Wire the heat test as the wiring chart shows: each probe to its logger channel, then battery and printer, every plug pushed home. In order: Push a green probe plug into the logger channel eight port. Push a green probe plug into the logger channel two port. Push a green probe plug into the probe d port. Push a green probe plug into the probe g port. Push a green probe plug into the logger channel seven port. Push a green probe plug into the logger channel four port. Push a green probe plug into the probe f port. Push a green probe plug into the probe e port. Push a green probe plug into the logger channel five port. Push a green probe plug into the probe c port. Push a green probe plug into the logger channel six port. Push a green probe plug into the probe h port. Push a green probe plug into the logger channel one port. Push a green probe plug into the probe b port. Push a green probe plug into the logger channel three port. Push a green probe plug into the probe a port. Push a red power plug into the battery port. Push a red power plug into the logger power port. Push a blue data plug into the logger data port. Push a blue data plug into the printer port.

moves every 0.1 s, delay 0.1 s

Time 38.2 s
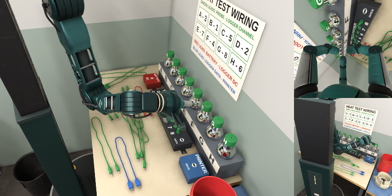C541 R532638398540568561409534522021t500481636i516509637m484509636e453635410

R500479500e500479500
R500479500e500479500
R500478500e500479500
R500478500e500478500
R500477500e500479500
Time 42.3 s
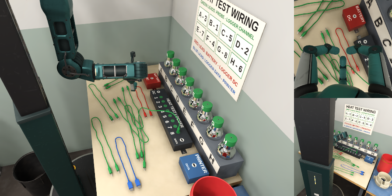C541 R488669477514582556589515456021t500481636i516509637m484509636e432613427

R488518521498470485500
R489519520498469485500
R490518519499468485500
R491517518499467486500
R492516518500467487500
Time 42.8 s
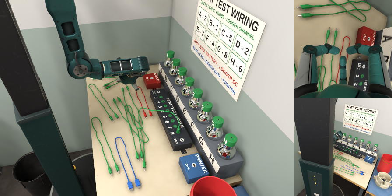C541 R482679488502581559598487513021t500481636i516509637m484509636e440614429

R492516517500467488500
R493516515500470490500
R494516513500474492500
R496517510499481495500
R497517507499487497500
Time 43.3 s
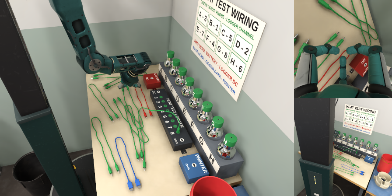C541 R478688495486582556576472559021t500481636i516509637m484509636e449612437

R498511504500493498500
hold
hold
hold
R500501506503500488500
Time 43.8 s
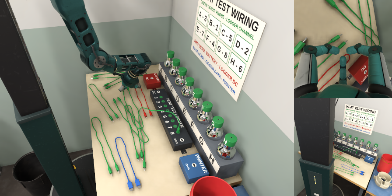C541 R477691496484582555571471564021t500481636i516509637m484509636e451612439

R500502512507500475500
R499501513508500470500
R500500512508500471500
R501503508506500482500
R501506503503500493500
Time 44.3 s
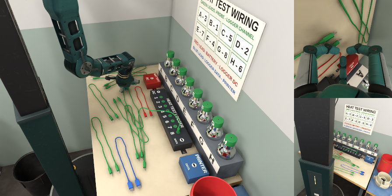C541 R478692502518574565550436558021t500481636i516509637m484509636e437614428

R501508500
R500508500
R497505498
R494501497
R492500495
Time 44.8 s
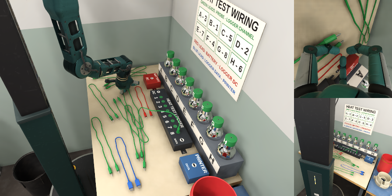C541 R477695502519573565549435558020t500482636i516509637m484509636e437614428

R494500496500500502500
R497503498498500509500
R501505499495500516500
R503505500494500519500
R504506500494500520500
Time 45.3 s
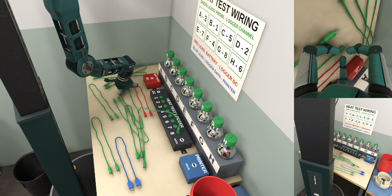C541 R476696500505579561561449561021t500482636i516509637m484509636e442613433

R503506500494500520500
R502505500495500519500
R501505500497499512500
R501504500
R499503499499500501500
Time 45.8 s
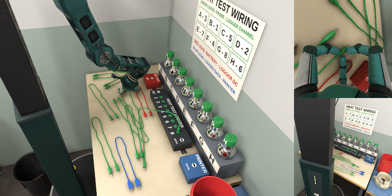C541 R476699500484582556571471564020t500482636i516509637m485509636e456610444

hold
hold
R499503499t500502500i497498500m501499501
Rt500505501i495497500m503498501
hold
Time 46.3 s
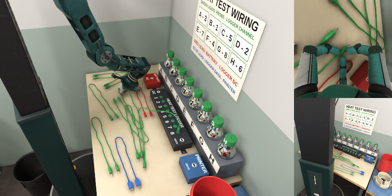C541 R476699500484582555571471564016t500483636i514508637m485508636e456610444

Rt500504500i495497499m504498500
Rt500505500i495497500m504497500
Rt500500499i495497500m501500500
Rt500501499i499499499m501499499
Rt500504497i496498497m505497497
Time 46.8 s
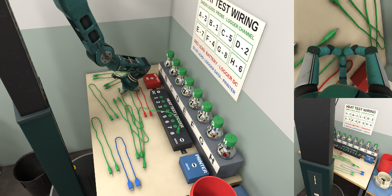C541 R476699500484582555571471564009t500487637i509505637m487507637e456610444

Ri495497496m506496496
hold
hold
hold
R499499500t500504497
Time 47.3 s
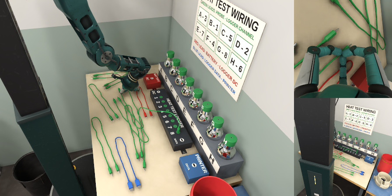C541 R476699500484582555571471564004t500488637i506503633m489506636e456610445

R499496500t500505497i497498499m506497496
R500493501m507496496
R500491500t500505497i496498498m507496496
R500489500t500506496m508496495
R500487500t500507496i495497497m508495494
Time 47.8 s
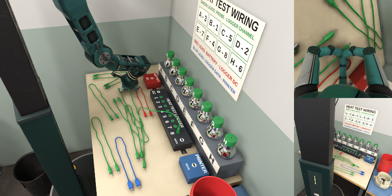C541 R476694500484582555571471564002t500489636i505503633m490506636e454611443

R500485500t500507495i494497496m509495493
R499485500
R500491500t500509494i493496495m511494492
R500497500
Ri492495494m512493491
